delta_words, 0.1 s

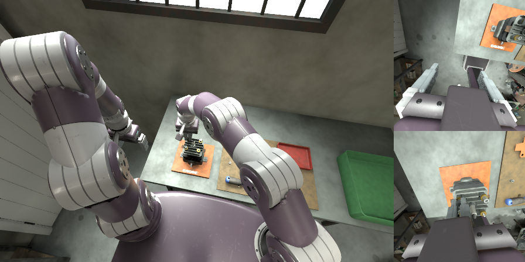R -40 744 454, 0 100 -2, 99 0 -14, 9. L -250 632 347, 0 100 0, 98 0 -21, 94. Base. Camera 1722, 0 84 55, 100 0 0

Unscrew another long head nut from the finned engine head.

R left 2 away 3 ccw 30 close 9 L right 0 B500500500
